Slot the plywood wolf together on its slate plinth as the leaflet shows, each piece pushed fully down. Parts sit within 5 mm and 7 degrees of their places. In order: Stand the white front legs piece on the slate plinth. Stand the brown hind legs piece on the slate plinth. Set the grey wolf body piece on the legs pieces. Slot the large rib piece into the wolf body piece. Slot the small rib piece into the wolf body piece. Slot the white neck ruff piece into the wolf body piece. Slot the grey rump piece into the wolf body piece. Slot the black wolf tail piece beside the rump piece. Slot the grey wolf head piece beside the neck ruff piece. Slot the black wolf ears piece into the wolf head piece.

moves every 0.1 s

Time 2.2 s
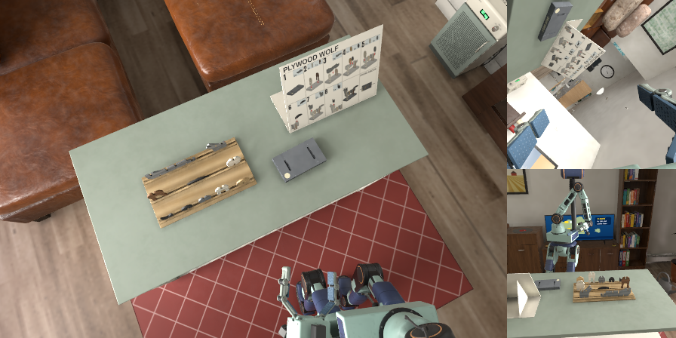C575 R540713238509507599411456511138e557624172

hold
hold
Re498500508
hold
hold
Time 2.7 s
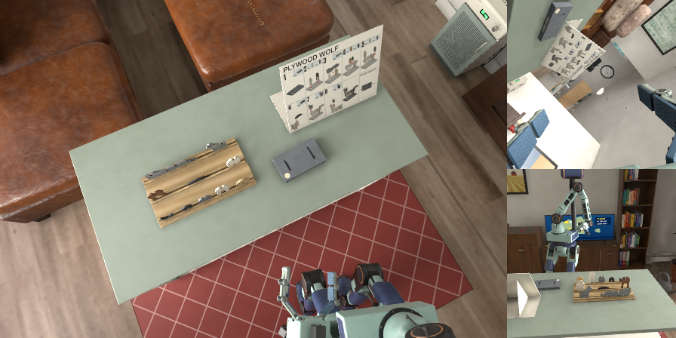C575 R540713238509508599411456511138e556624174

hold
hold
hold
hold
B500502501
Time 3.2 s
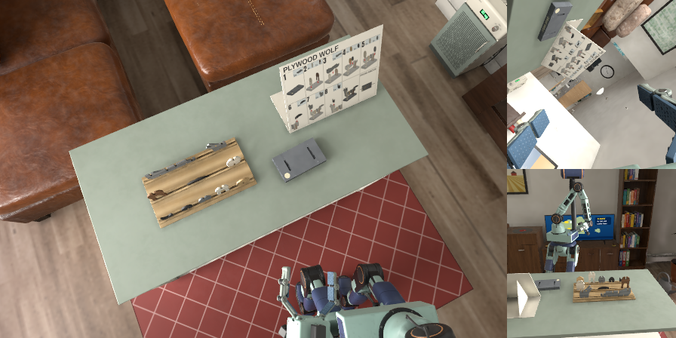C575 R540713237509507599411456511138e556624174

B501505502
B501508503
B502510504
B502513505
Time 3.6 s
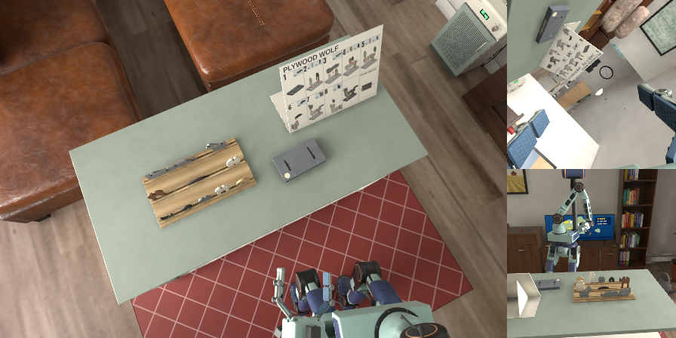C575 R536713237508507599411456510138e553624174

B502516506
B502519507
B503521507
B504523508
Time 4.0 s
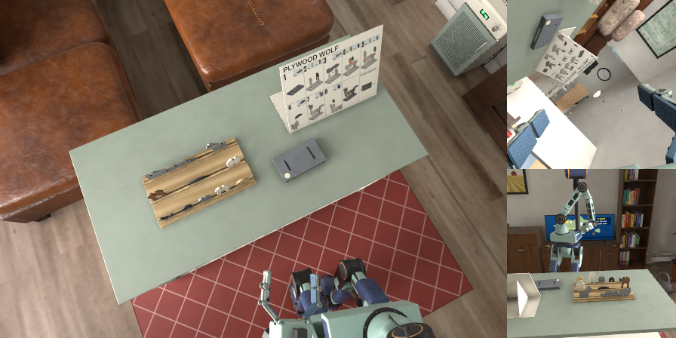C575 R526713235506507600411456508138e546624173

B504525509
B504528511
B504529511
B504531512
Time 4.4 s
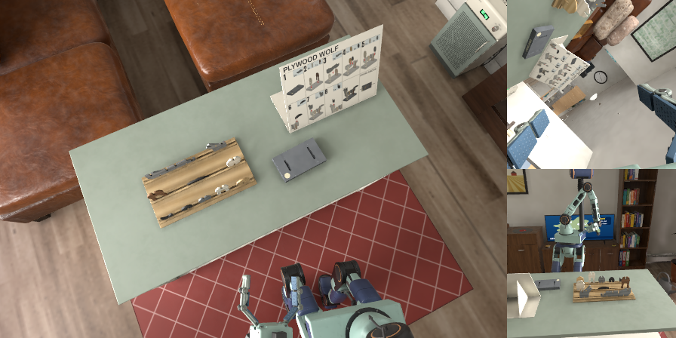C575 R512713233502507600410456505138e534624171

B504533512
B505535513
B505535513
B505536514
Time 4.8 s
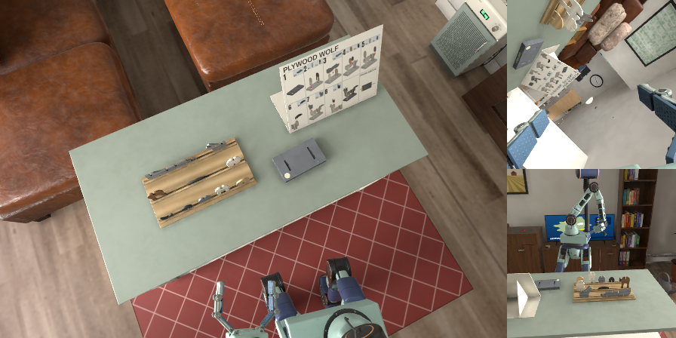C575 R497713230499507600410456502138e520624168

B505538514
B506539515
B506540515
B506540515
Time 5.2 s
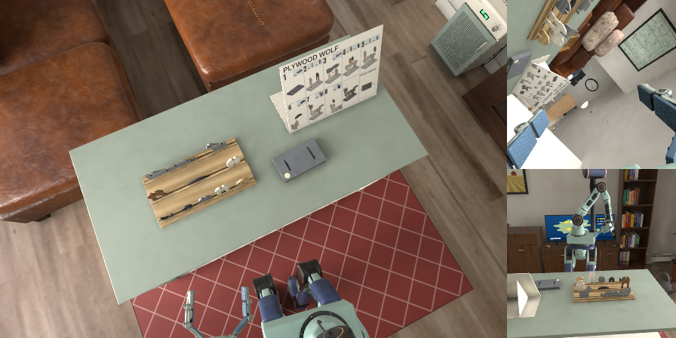C575 R478713225495507600410456498138e504624165

B505541515
B505539515
B505540515
B506540515
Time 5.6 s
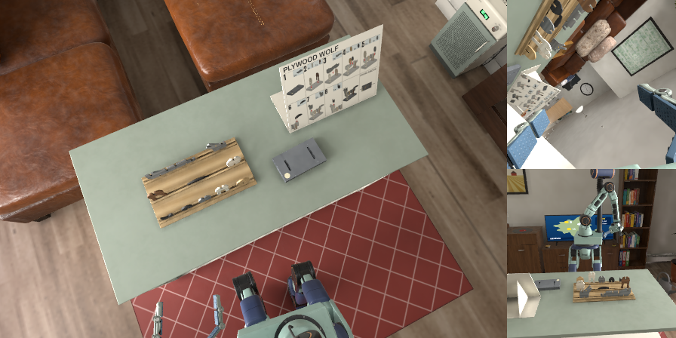C575 R456713218489507599410456494138e487624160

B506538514
B505538514
B505537514
B505536513
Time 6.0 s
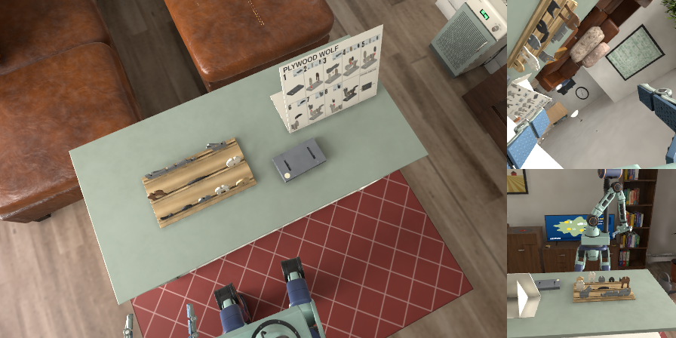C575 R438713211485507599411456490138e471624155

B505535513
B505533513
B504531512
B504530511
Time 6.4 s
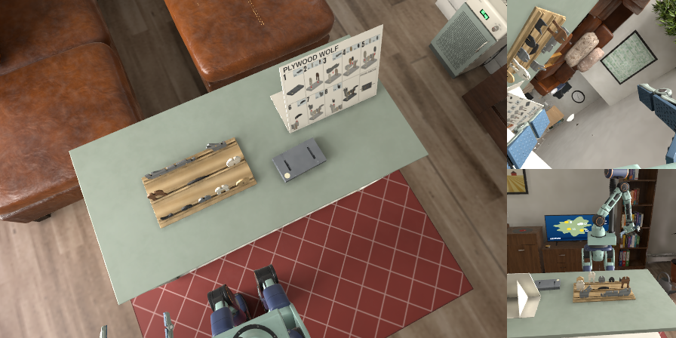C575 R423713205482507598411456487138e458624150

B504528510
B504525509
B503522508
B503521508
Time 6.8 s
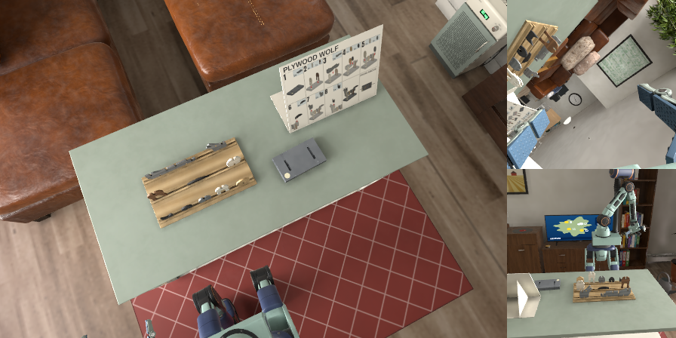C575 R412713200479507597412456484138e448624145

B503519507
B502516506
B502513505
B502510504
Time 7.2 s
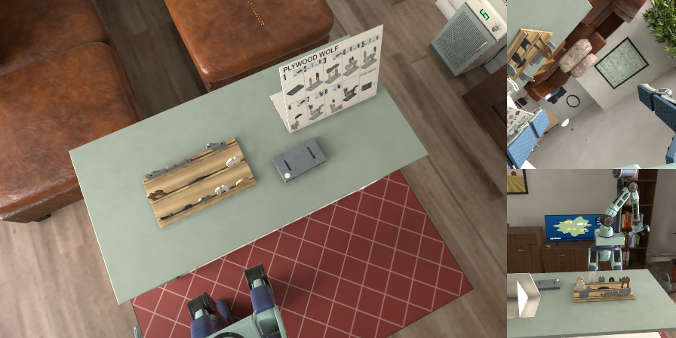C575 R406713197477507597412456483138e441624142

B501507503
B500505502
hold
hold
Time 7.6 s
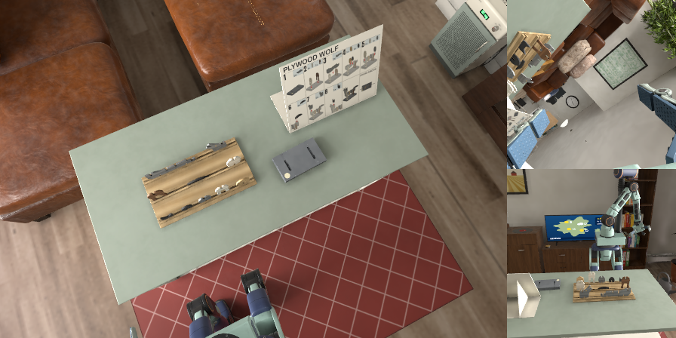C575 R403713196477507597412456482138e439624141

hold
hold
hold
R504501505499502502478
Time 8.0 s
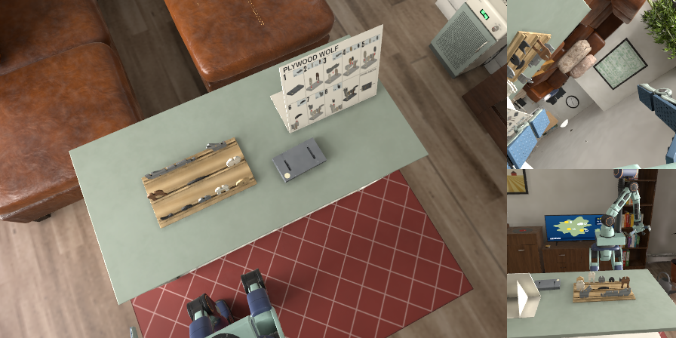C575 R403713196477507597412456482138e439624141

R509502511498504504460
R511503514497506506460
R512504515496508509460
R513504516495511511460
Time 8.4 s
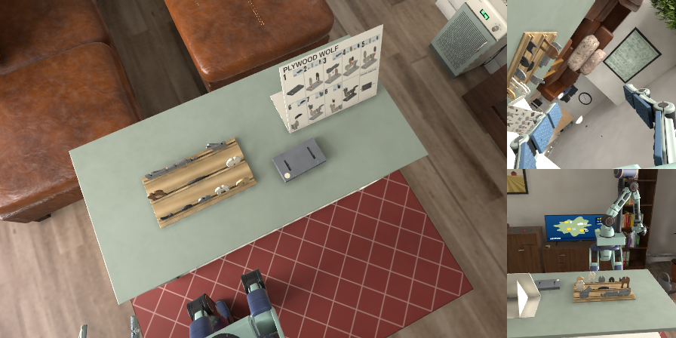C575 R408714201484510598416447492105e439623143

R514505517494513513460
R514506518495513514460
R515506518496513513460
R515506517496513513469
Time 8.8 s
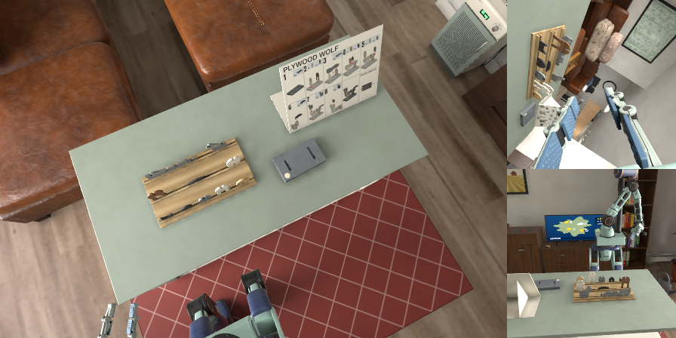C575 R414717209501516599428432511047e438622148

R515506517496513514500
R514507517496512514500
R514507517497513514500
R514506517498513514500
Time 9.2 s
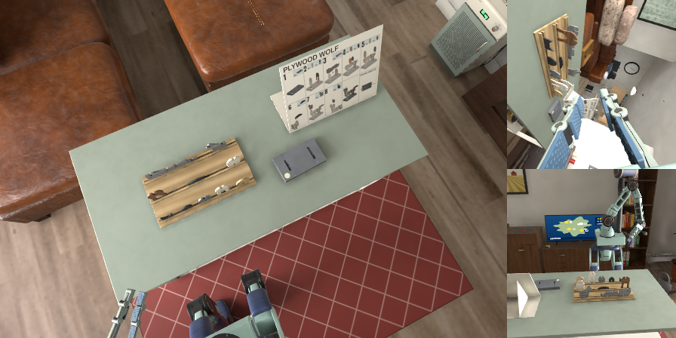C575 R420720217516523596448419528030e437621153

R513506516498513514500
R514506516498513513500
R513507516499513513500
R513507516500513514500
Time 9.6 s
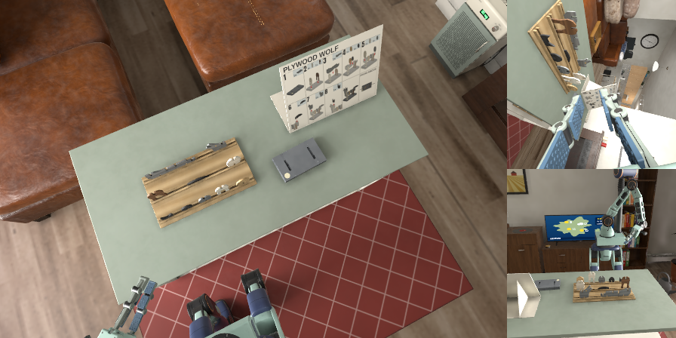C575 R426723225531531590475411539030e437620158

R513506515500513514500
R514506515500513514500
R513506516500513514500
R513506516500513513500
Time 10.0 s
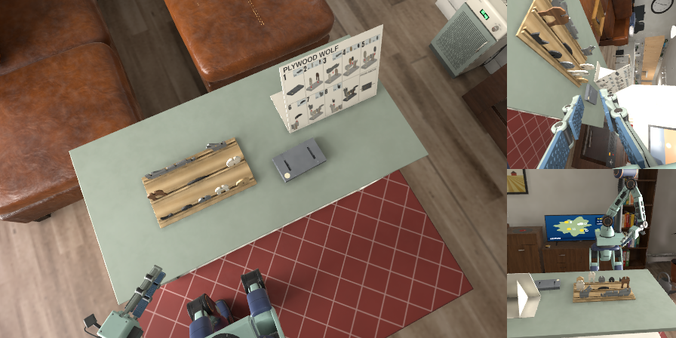C575 R432726233541538583503409541030e437619163

R513507515501513513500
R512507515502514513500
R512506515502514513500
R512506515502513513500
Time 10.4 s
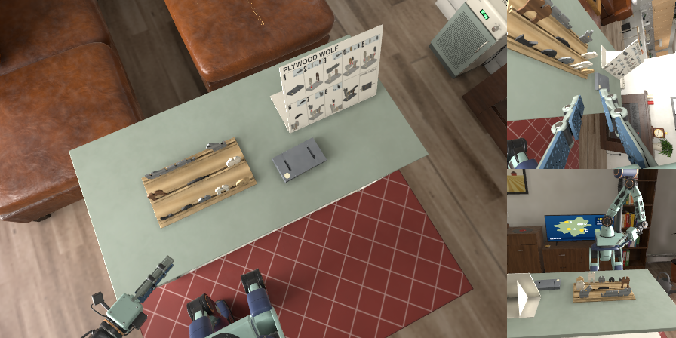C575 R437728239549544575525410537030e437618168

R513506515502514513500
R512506515503514513500
R512506515503514513500e500499507
R512506515503513512500e500500507
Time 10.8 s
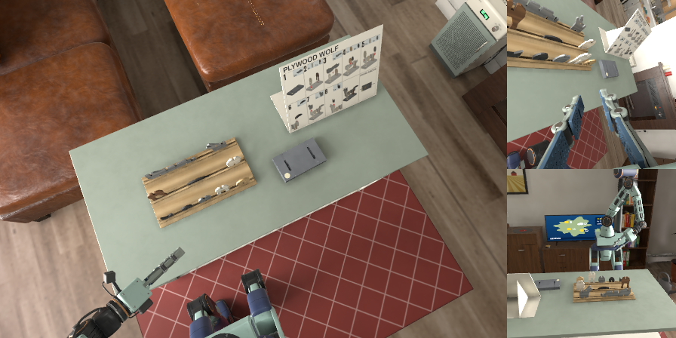C575 R443731246555553565552418523030e437617172

R512506515504514512500
R512506515504514512500
R512506515504514512500
R511506514504514512500
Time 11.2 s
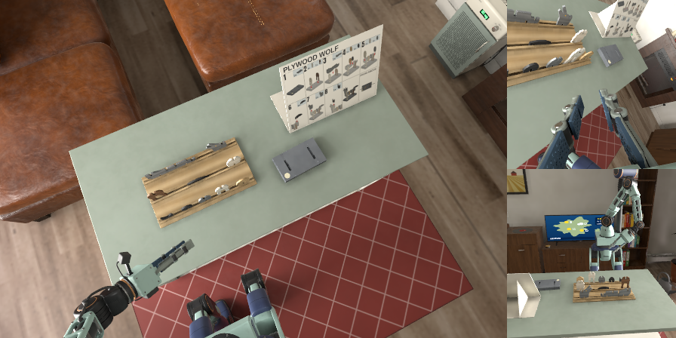C575 R449734253558560556569428506030e437618177

R511506514504514512500
R511506515505514511500
R511506515505515511500
R511506514505515511500
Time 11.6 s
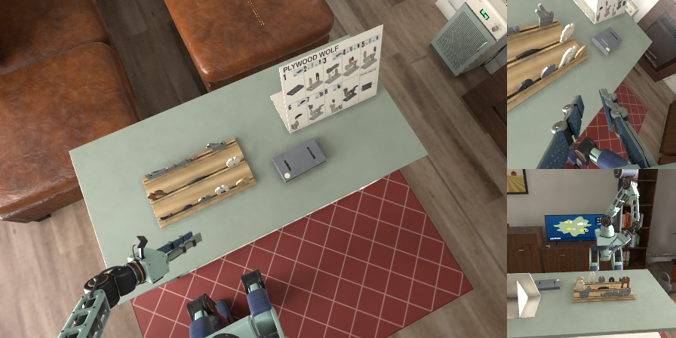C575 R453736260559566547579441484030e437618182

R511506515505515511500
R512506514505514510500
R511506514505514510500
R511506515505515511500
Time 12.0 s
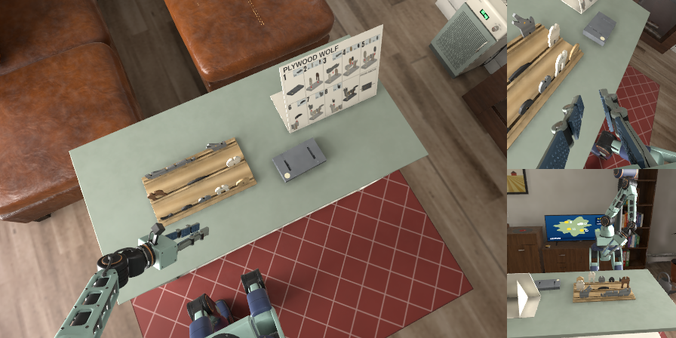C575 R458739266557572539581456462030e437619188

R511506515506515510500
R511506514506515510500
R510506514506515510500
R511506515506516510500
